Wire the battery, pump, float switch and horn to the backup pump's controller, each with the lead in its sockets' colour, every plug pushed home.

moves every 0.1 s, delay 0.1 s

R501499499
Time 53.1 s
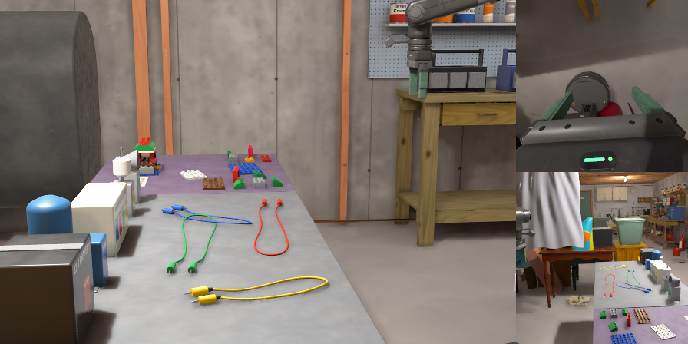C511 R618540721500600500502500600110e689444674

B502501500
B507504500
R500500500 B514507500
B522511500
B529514500
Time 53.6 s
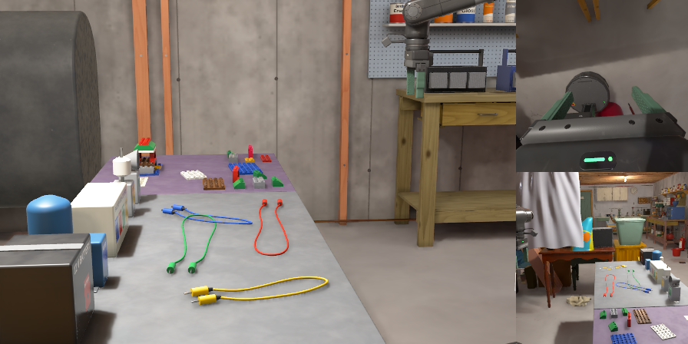C511 R614540719500600500502500600110e686444673

R499500498 B535518500
B541521501
B547524501
B551526500
B555528500
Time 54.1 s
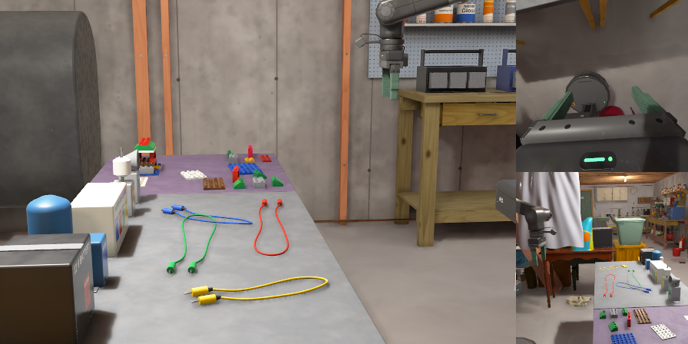C511 R592540709500600500502500600110e666444663

B559530501
B562531501
B563532500
B564532500
B564533501
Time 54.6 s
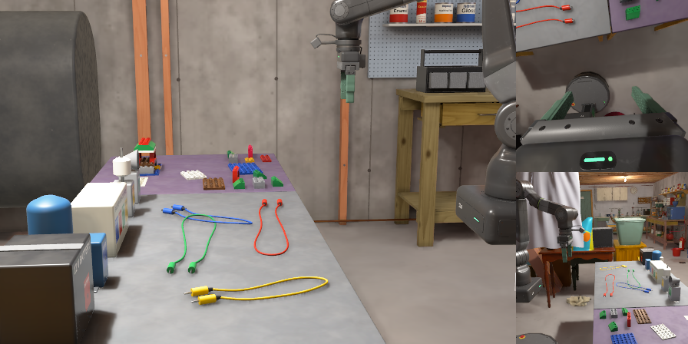C511 R559540693500600500502500600110e634444648

B564533501
B562532500
B560530500
B557528501
B553527501
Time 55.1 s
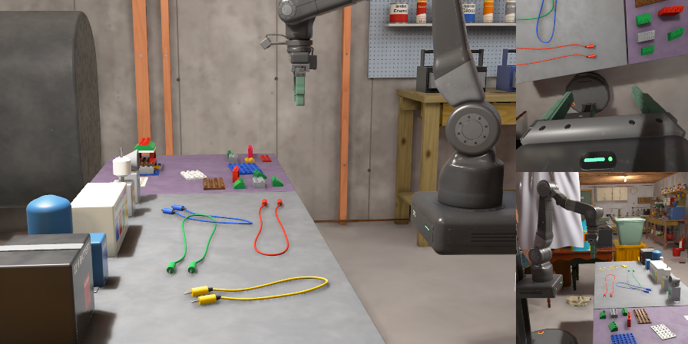C511 R525540676500600500502500600110e600444632

B548525500
B543522500
B537519500
B531516500
B525512500
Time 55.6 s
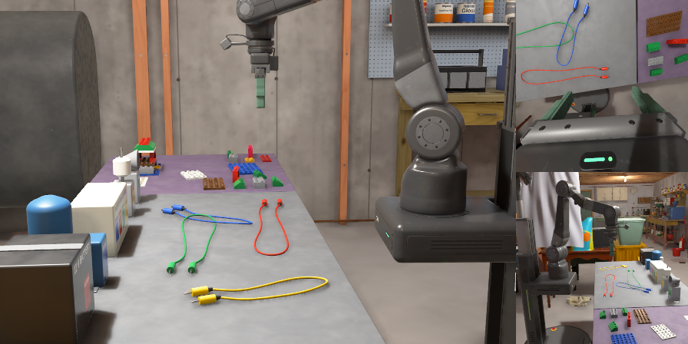C511 R502540665500600500502500600110e575444619

B518509501
B510505501
hold
hold
hold
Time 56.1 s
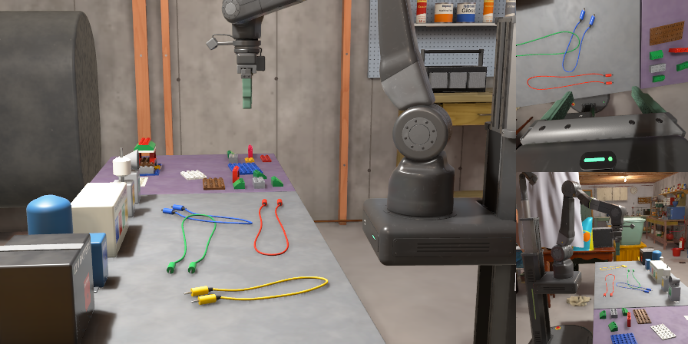C511 R495540662500600500502500600110e566444615

hold
hold
hold
R498501492500495501460
R495503483500489503460
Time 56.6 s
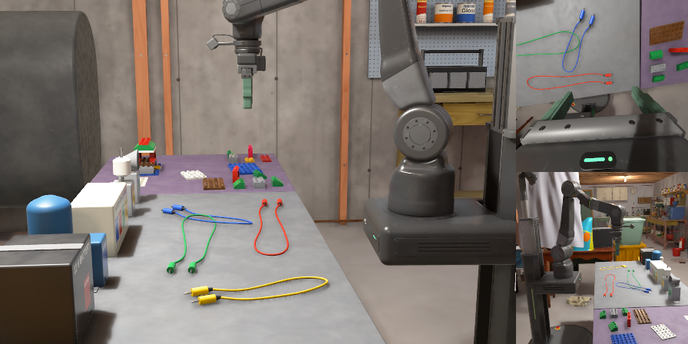C511 R495540661500600500501500600110e566444615

R492505472500485504460
R489506464499483505500
R486509455499482504460
R484510449499482504460
R483510446498482505460
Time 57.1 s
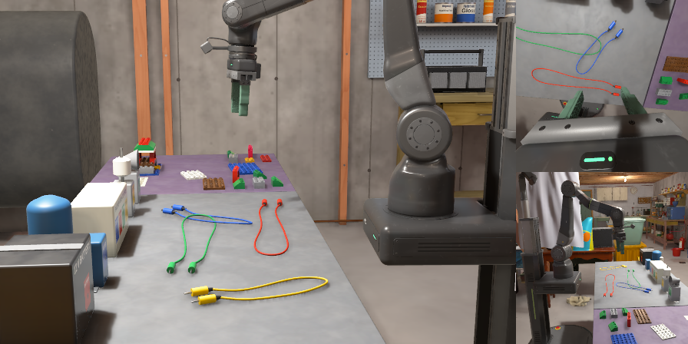C511 R489544643494600498472500596070e568444611

R483510445497481505500
R484510445497481504500
R484510445497482504500
R484511445497482504500
R483511445496482504500
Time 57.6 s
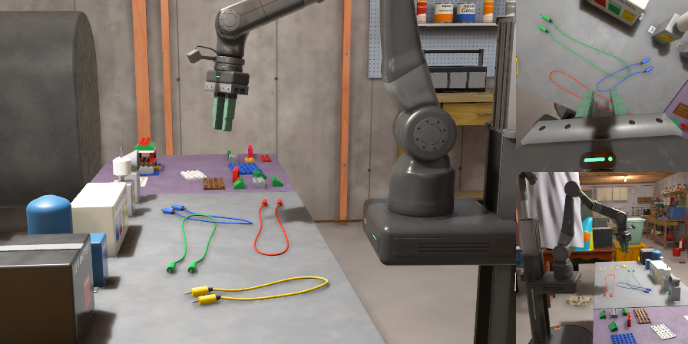C511 R479550614488599491441500581030e565444605

R483510445496482504500
R484510445496482504500
R484510445496481503500
R484510445496481503500
R484511445495482502500
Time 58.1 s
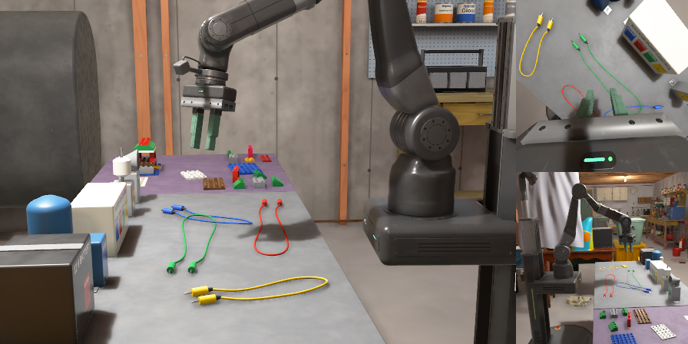C511 R470556585487597481417500556030e557447598

R484510445495482502500
R485510446495482502500
R486509448495482502500
R488508455495482502500
R490506463495482501500
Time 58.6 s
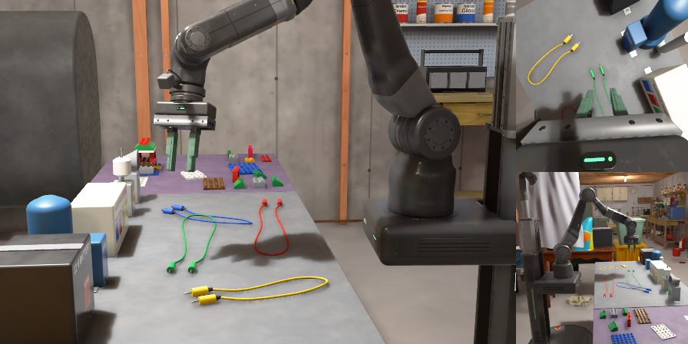C511 R462562556492595469403500526030e544453588

R493504473495484501500
R496503482496488501500
R499501490498493500500
R500500496
R500499499
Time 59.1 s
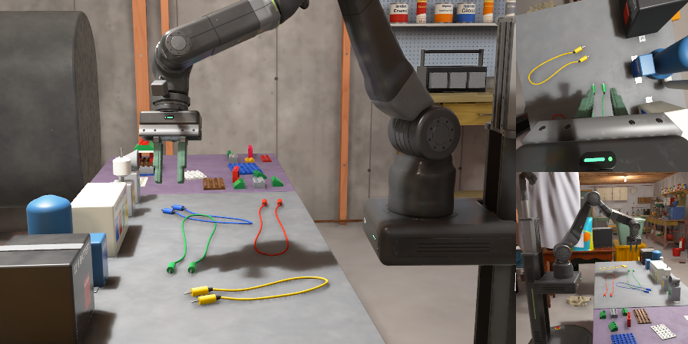C511 R459564545499593463400500504030e537459582

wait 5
R502499502
hold
hold
hold
R501500501
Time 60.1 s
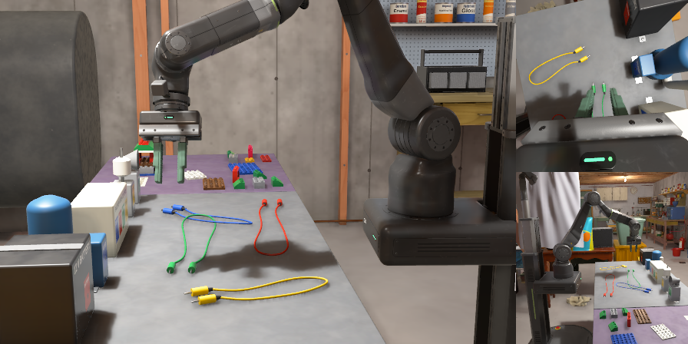C511 R459564545499593463400500504030e537459582

R501506501e500507500
R501513501e500515500
R501520500e500521500
R501524500e498523500
R501526500e498523499
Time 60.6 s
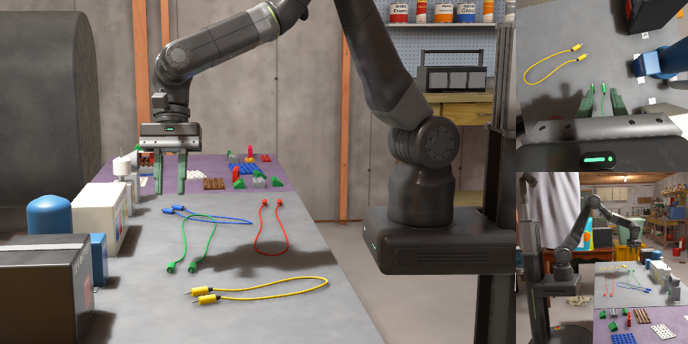C511 R459571545499593463400500504030e537464582

R501523501e499522500
R501520501e500521501
R501520501e500521500
R500519500e500521500
R500519500e500521500
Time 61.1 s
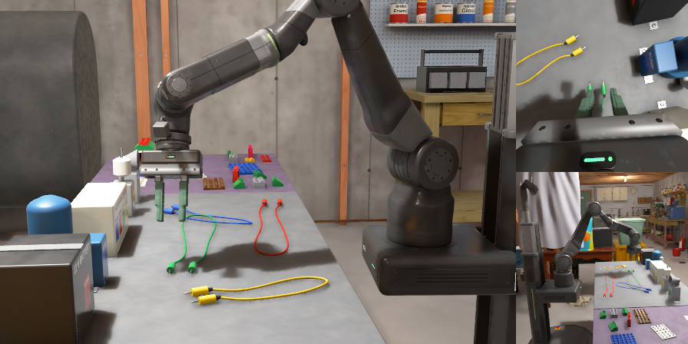C511 R459584545499593463400500504030e536476582

R501519501e500521501
R501520501e501521501
R501517501e502520501
R501510500e503515501
R501503500
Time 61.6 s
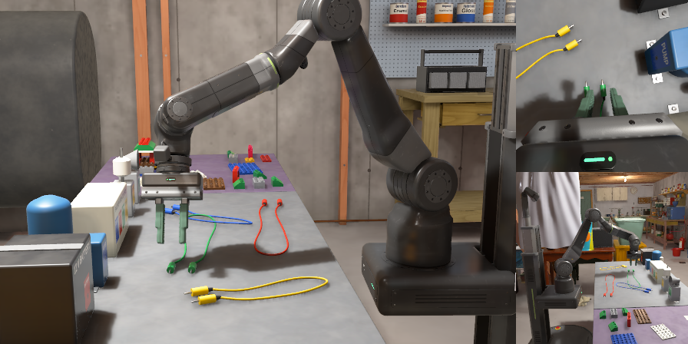C511 R459594545499593463400500504030e536487582

hold
hold
hold
hold
R500506500
R500512500499500501500
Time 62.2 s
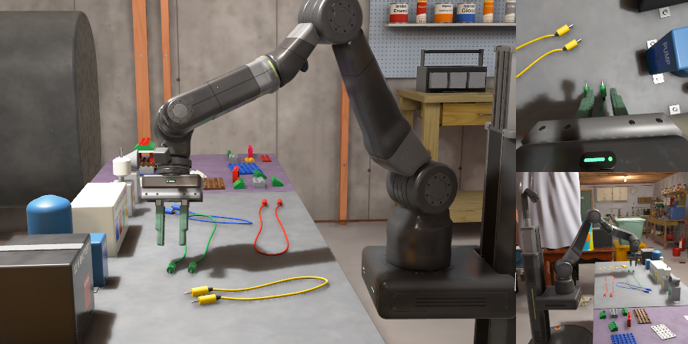C511 R459594545499593463400500504030e537489582

R500515500
R500514500
R500515500
R501515500
R501512500
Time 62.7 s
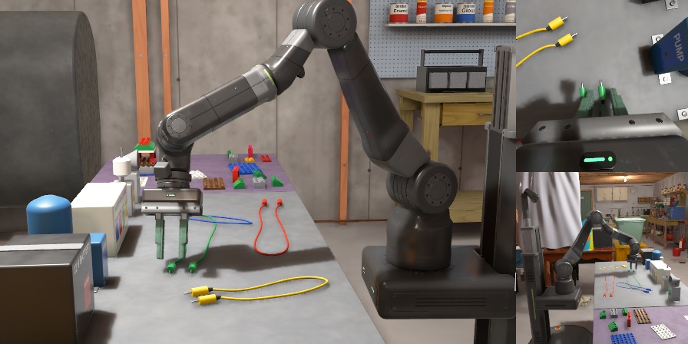C511 R458602544498593462400500504030e533492581

R501507500
hold
hold
R501499501500500500470
hold
hold
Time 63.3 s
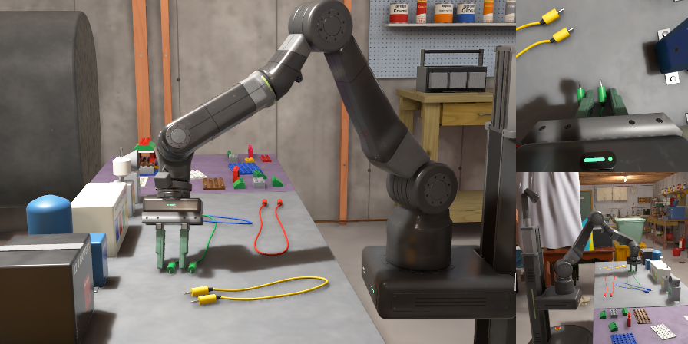C511 R458605544498593462400500504030e532493580

hold
hold
hold
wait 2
R500493503
R500486505500501500500
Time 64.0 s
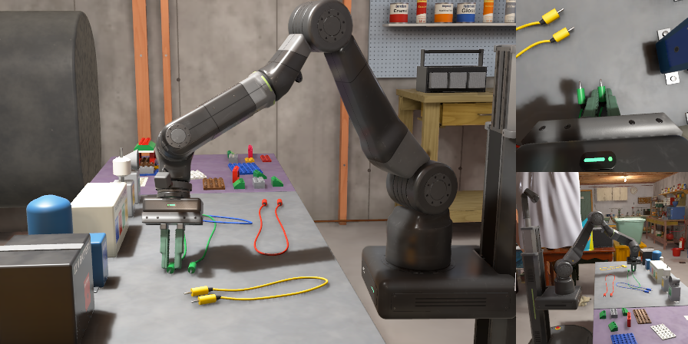C511 R458605544498593462400500504012e532493580

R499480509500506500500
R498477513500511500500
R497478517500515500500
R496480520500518500500
R495484523500519500500
